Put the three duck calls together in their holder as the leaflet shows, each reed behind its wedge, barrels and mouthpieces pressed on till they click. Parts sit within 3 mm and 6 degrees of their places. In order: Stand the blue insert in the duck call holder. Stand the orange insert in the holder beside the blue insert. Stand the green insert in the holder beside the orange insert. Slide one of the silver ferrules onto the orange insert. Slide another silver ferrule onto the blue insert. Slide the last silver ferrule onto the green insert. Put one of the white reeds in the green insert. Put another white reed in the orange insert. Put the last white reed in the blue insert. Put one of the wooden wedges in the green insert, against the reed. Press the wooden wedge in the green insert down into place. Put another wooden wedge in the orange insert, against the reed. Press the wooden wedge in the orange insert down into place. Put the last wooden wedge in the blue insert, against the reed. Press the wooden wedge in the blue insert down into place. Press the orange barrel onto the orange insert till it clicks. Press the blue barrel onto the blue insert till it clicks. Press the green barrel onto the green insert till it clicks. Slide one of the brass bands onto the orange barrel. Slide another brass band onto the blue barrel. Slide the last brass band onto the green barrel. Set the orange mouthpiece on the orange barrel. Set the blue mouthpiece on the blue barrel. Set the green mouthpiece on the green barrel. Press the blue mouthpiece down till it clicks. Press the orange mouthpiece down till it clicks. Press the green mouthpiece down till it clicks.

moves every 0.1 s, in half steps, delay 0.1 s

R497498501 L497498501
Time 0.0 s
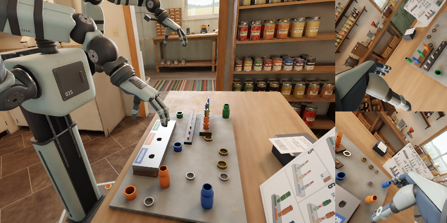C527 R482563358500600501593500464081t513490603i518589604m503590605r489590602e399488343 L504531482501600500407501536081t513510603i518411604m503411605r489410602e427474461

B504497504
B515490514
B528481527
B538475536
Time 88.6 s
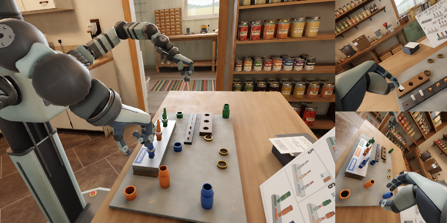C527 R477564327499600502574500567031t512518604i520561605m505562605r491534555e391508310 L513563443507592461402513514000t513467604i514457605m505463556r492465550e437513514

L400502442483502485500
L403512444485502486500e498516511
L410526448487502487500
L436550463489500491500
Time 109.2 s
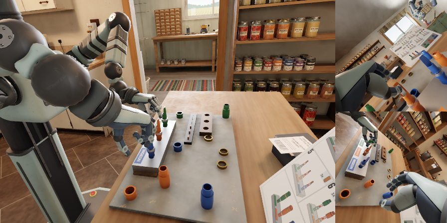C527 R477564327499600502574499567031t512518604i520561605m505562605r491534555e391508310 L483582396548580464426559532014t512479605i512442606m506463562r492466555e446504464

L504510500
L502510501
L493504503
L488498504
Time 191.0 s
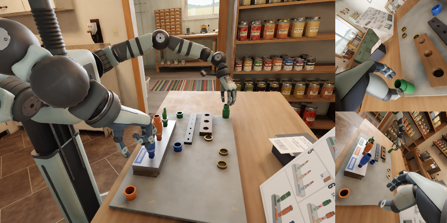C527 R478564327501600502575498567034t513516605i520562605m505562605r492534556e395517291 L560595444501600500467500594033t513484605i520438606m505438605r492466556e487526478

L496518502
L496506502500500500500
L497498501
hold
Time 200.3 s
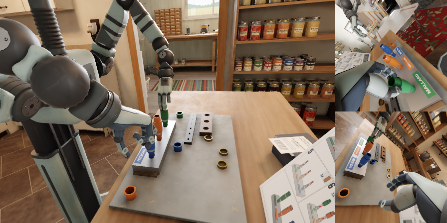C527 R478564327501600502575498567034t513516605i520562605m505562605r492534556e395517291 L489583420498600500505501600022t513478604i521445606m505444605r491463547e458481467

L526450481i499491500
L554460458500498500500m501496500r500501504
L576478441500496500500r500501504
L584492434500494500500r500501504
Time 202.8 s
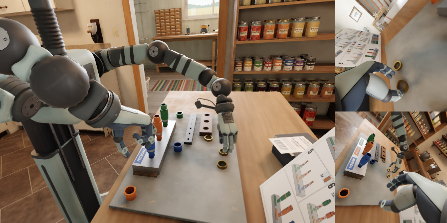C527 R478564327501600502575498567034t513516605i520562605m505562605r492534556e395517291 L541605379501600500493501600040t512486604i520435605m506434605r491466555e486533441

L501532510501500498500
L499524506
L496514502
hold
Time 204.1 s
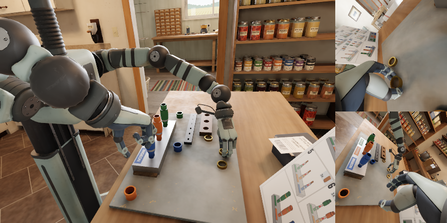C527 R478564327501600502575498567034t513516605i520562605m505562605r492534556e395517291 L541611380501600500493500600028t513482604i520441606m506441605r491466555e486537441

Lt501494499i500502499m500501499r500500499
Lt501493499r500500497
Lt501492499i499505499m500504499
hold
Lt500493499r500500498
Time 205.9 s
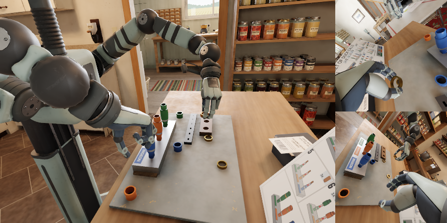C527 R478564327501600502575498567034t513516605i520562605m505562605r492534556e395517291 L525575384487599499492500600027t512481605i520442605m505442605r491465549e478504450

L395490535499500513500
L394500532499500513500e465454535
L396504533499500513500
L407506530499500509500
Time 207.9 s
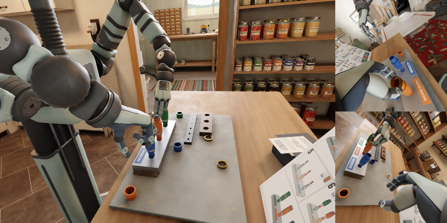C527 R478564327501600502575498567034t513516605i520562605m505562605r492534556e395517291 L484578396480598499492499600027t512481605i520442605m505442605r491465549e461484459

L490502501503500469500
L493506503503500476500
L498508503502500485500
L501512503500500493500
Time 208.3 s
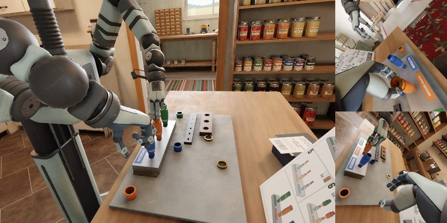C527 R477564327501600502575498567034t513516605i520562605m505562605r492534556e395517291 L483579396500600501492499600027t512481605i520442605m505442605r491465549e453479454

L501516503
L499516502
L499512502
hold
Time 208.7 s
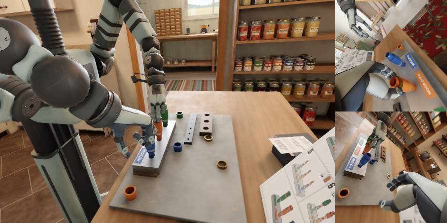C527 R478564327501600502575498567034t513516605i520562605m505562605r492534556e395517291 L483582396501600501492499600027t512481605i520442605m505442605r491465549e454480453

L498502503
Lt501492498i499504499r500499499
hold
R501496505t500499500i500502500m500502500 Lt501494499i499503500m500502500
R518490516t500498500i500503500m500503500 Lt500498500i500501500m500501500r500500501
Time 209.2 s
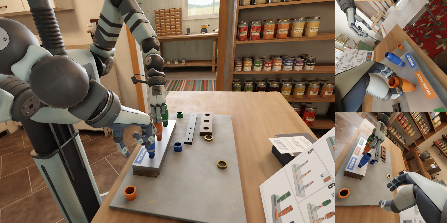C527 R478564327501600502575498567034t513516605i520562605m505562605r492534556e395517291 L483583396502600501492499600027t512481604i520442605m505442605r491465548e455480453

R541482529500498500500 L499498502t500501500i501500500m500499500r500501501
R566480545500494500500t500498500
R582484557498490499500 L498496503t500501500i500499500m500499500
R590492564498486499500 L498478503t500501500i500498500m500499500
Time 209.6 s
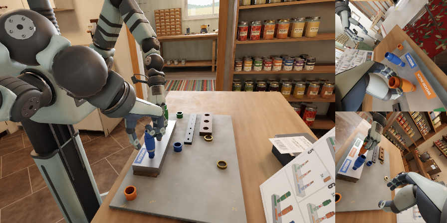C527 R486561332500600502573498568038t512514605i520565605m505565605r492534556e403510295 L483583396501600501492499600029t512483605i521441606m505441605r491465549e455480453

R590494564500484500500 L500454504t500503500i500496500m500497500
R590498564501484498500 L503428514500496500500t500504500i500495500m500495500r500500502
R590502564501482498500 L507414530500492500500m500495500r500501504
R586514562501482498500 L518420555500490500500r500501505
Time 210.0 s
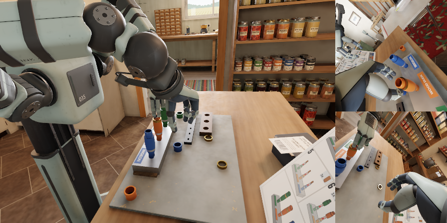C527 R505560344500600501566499576039t512514605i520565605m505565605r492534556e423503306 L484574397501600501491499600035t512485605i520437606m505438605r491465549e449476456

R585528561500480500500 L529436579500488500500
R577550554500480500500 L536458594500486500500r500500503
R570566547499482497500 L539472598498486499500
R554578535499484497500 L535484593500486500500e501518599
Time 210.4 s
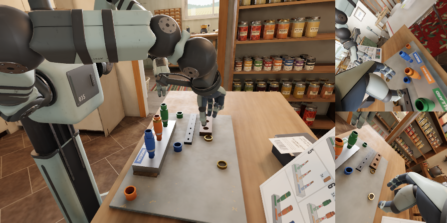C527 R523566356499600501554499584039t512514605i520565605m505565605r492534556e443506320 L489561411501600501482499598039t512487605i520435606m505435605r491466554e441472470

R538580526501486498500 L530490589500486500500e517544641
R528586519501486498500 L532496590500486500500e523568654
R522596518500486500500 L536498599500486500500e521584643
R516596512500488500500 L538500603500486500500e514588620
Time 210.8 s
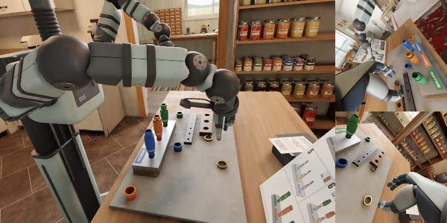C527 R533583362500600502544499590039t512514605i520565605m505565605r492534556e455518328 L497559430501600500472500596039t512487605i520435606m505435605r491466555e442480496

R509586505 L539502601500488500500e507584596
R502570501 L533504592501490498500e505572569
R498550499 L527506579503492499500e504556547
R498528499 L520508559e507540527
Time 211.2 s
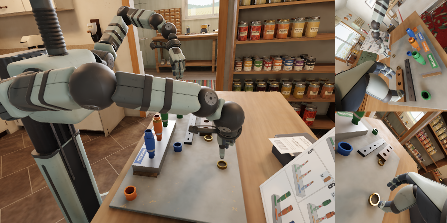C527 R535602364499600501539499592039t512514605i520565605m505565605r492534556e460530332 L505560451501600499464501593039t512487605i520435606m505435605r491466555e443498518

R497512498 L516512543e510532518
L509512524e509520508
L501506510
L497500501
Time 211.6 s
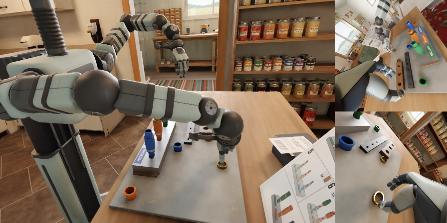C527 R536606364500600501539499592039t512514605i520565605m505565605r492534556e461533333 L509562461501600500463500593039t512487605i520435606m505435605r491466555e444505523

hold
hold
hold
L497498498
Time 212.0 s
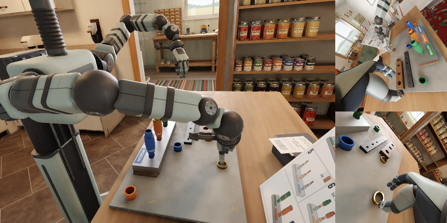C527 R536606364500600501540499592039t512514605i520565605m505565605r492534556e461533333 L509562461501600500463500593039t512487605i520435606m505435605r491466555e444505523

R497500498 L496498495
hold
R496498495
hold
hold
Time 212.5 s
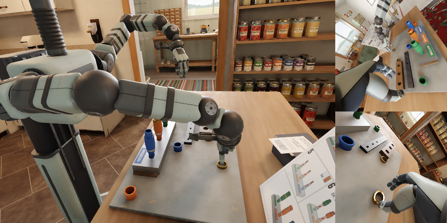C527 R536606364500600501540499592039t512514605i520565605m505565605r492534556e461533332 L509562461501600500463500593039t512487605i520435606m505435605r491466555e444505523

R495516497498498499500
R491532495
R493536496
R495528497
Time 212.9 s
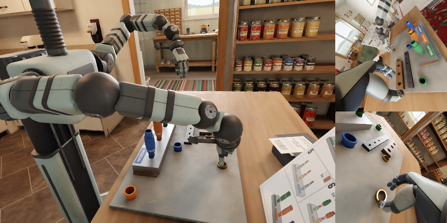C527 R535609363500600501539499592039t512514605i520565605m505565605r492534556e461534332 L509562461501600500463500593039t512487605i520435606m505435605r491466555e444505523

R497516498
hold
hold
hold
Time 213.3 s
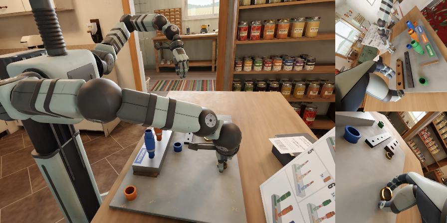C527 R535613363500600501539499592039t513514605i520565605m505565605r492534556e461537333 L509562461501600500463500593039t512487605i520435606m505435605r491466555e444505523

Rt500504500i500497500m500496500
Rt500506500i500495500m500495500
Rm500495500
Rt500505500i500496500m500495500
Rt500505500i500496500m500495500
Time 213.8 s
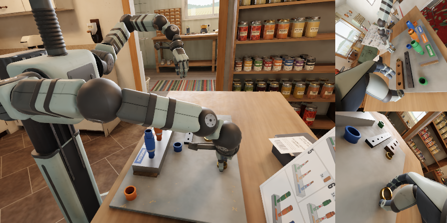C527 R535613363500600501539499592031t513518605i520561605m505561605r492534556e461537333 L509562461501600500463500593039t512487605i520435606m505435605r491466555e444505523

Rt500501500i500495500
Rt500505499i500499500m500499499r500500499
Rt501509498i500499500m500498499r500500497
Ri500499499
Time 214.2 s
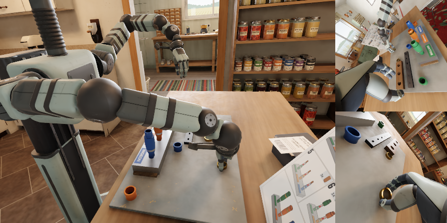C527 R535613363500600501539499592028t513518605i520559606m505558605r492534555e461537333 L509562461501600500463500593039t512487605i520435606m505435605r491466555e444505523

Rt501509498i500496499m500495499
Rr500500498
Ri499495499r500500498
Rr500500498
R496488500
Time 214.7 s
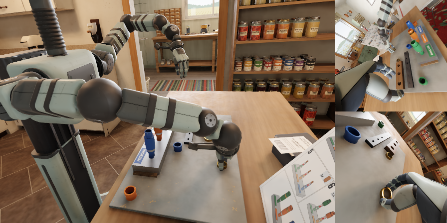C527 R535613363500600501539499592026t513520604i520559605m505558606r492534551e461537333 L509562461501600500463500593039t512487605i520435606m505435605r491466555e444505523

R496468500r500501498
R494440499
R488416500501498503500
R480398502502496508500
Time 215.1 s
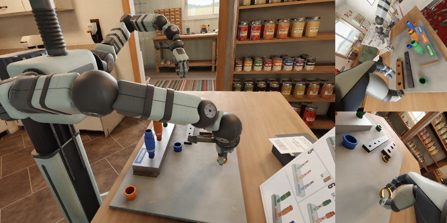C527 R534605363500600501539499592026t513520604i520559605m505558606r492535549e460533332 L509562461501600500463500593039t512487605i520435606m505435605r491466555e444505523

R470394503503494511500r500501499
R457400505504494512500
R442410507506494513500
R425424508505494515500e465452469
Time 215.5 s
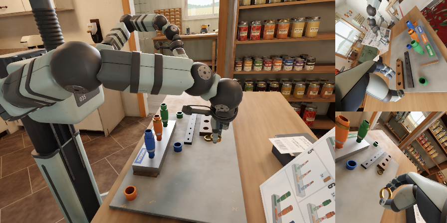C527 R528584364492600503535500594026t513520604i520559605m505558606r492536548e456519330 L509562461501600500463500593039t512487605i520435606m505435605r491466555e444505523

R409444511503494514500
R399464512503494514500
R394484513503494514500
R392496512503494514500
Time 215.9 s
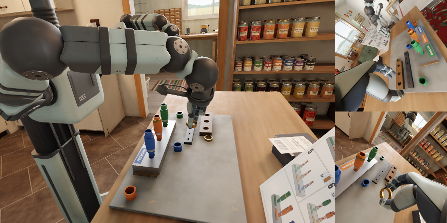C527 R509573367483598505531500595026t513520604i520559605m505558606r492536548e447509321 L509562461501600500463500593039t512487605i520435606m505435605r491466555e444505523

R394502513504494512500
R400506514504494509500
R411510512503496507500e461510460
R429512509e471512471
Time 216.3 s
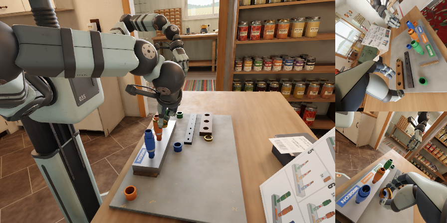C527 R488574370475597507527500596026t513520604i520559605m505558606r492536548e436507311 L509562461501600500463500593039t512487605i520435606m505435605r491466555e444505523

R450516505e480512479
R470514503e492508490
R486508501499500502500e499506495
Re501502498
